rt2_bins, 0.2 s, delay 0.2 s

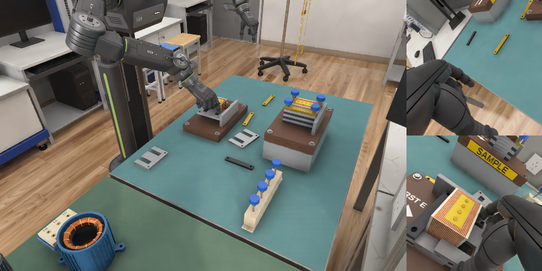R 522 -186 71, 0 18 -98, 100 0 0, 46, tips 12 -1 104, 13 79 105, 5 36 62, -9 34 54, -18 33 48. L 454 290 182, 0 0 -100, -93 38 0, 47, tips 13 1 104, 13 -80 105, 5 -37 62, -8 -34 55, -18 -32 50. Base. Camera 1008 -978 617, -44 68 -58, 85 52 -3

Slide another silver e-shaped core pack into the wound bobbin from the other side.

0 132 112 128 127 126 128 107 128 128 128 128 128 128 128 128 128 128 128 128 128 128 129 128 128 128 128 128 128 108 128 128 128 128 128 128 128 128 128 128 128 128 128 128 128 128 128 128
